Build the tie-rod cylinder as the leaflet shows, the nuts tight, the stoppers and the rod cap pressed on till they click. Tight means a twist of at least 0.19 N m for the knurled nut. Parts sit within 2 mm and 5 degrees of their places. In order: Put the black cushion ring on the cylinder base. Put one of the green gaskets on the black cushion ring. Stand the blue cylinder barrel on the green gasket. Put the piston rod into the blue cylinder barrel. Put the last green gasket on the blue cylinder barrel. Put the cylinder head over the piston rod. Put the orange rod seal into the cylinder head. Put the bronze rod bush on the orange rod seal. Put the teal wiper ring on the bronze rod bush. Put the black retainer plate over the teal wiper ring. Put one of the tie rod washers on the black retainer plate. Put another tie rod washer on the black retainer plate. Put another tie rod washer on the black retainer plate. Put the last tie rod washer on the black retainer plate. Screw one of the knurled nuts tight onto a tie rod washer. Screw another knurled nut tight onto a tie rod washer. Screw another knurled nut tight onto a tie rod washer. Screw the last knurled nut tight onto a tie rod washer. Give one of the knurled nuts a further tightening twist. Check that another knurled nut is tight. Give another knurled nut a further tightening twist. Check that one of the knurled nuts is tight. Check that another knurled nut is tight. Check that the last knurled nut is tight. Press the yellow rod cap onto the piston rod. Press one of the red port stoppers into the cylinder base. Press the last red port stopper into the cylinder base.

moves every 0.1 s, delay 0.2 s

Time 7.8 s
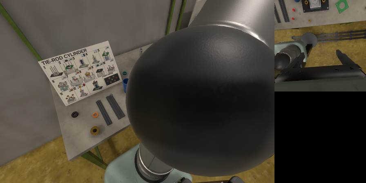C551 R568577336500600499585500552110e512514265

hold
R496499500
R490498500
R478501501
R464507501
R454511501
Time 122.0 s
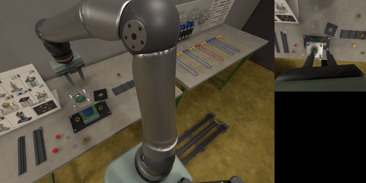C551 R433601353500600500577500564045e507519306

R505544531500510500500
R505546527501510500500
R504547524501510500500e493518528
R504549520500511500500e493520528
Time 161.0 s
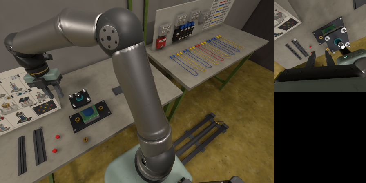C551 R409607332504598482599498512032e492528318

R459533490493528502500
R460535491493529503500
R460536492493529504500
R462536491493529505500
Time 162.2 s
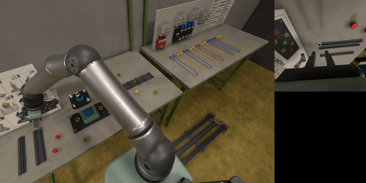C551 R363652320463588472554496416032e462553326

hold
hold
hold
hold
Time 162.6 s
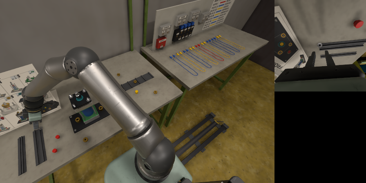C551 R362654320462588472554497416032e461554326

hold
R501506500501501501500
R501512500502501502500
R500518499
R500519500
R500515500
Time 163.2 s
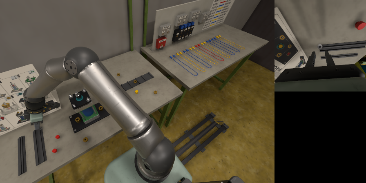C551 R362657320460588474553499415032e461554327

R500509500
R500505500
R500503500
R500503500
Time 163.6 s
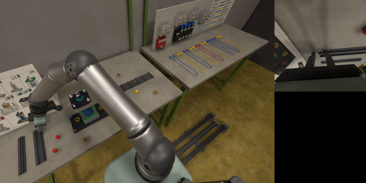C551 R362663320460588474553500415032e459558328

R500503500500500500484
hold
hold
hold
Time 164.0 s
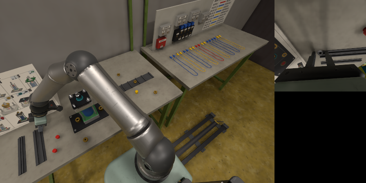C551 R362664319460588473554499416018e458558328

hold
R499499500
R499494500
R499484500
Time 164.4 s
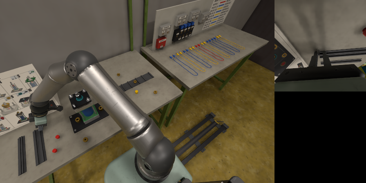C551 R362664319460588474554499416016e459558328

R500477500
R500479500
R500486500
R500493500
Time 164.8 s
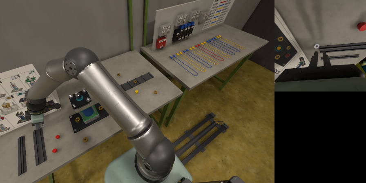C551 R362656320459588474553500415016e460555326

hold
hold
hold
R500500500500500500516
hold
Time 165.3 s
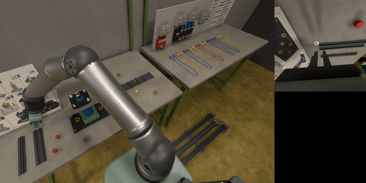C551 R362654320460588474553500415016e461552325

hold
hold
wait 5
R500494500500499499500
R500485500501497499500
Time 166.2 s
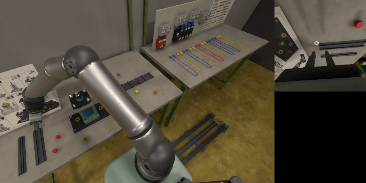C551 R362654320460588474553500415032e461553325

R501473499503489496500e502494496
R503464499506480493500e498496493
R503458501509475491500e494498489
R502457502510474491500e490501487
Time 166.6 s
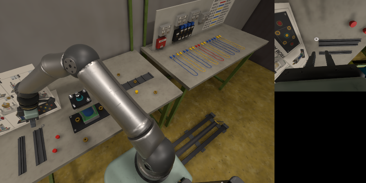C551 R363645319467590473563500422032e462551324

R500464503508478493500
R499477504507482495500
R498498504506484496500
R498518503507484497500
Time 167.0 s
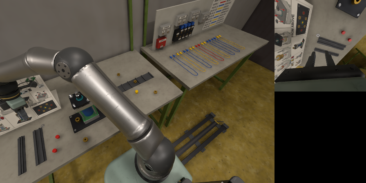C551 R363628320486596477586500449032e459550319

R498534504510480497500
R499542504512475497500
R499545504512475498500
R500542504511478499500
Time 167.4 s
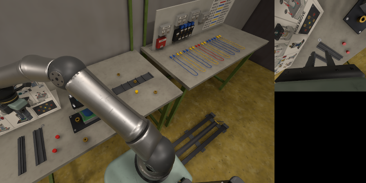C551 R363638322496599487597500476032e453556317

R501531502507485500500
R500519501503494500500
R500509501
hold
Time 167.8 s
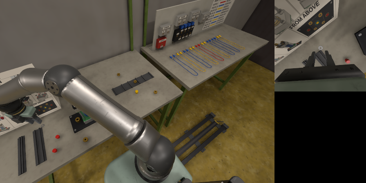C551 R363653324500600499600500503032e447562315

hold
hold
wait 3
R501506500
R501512500
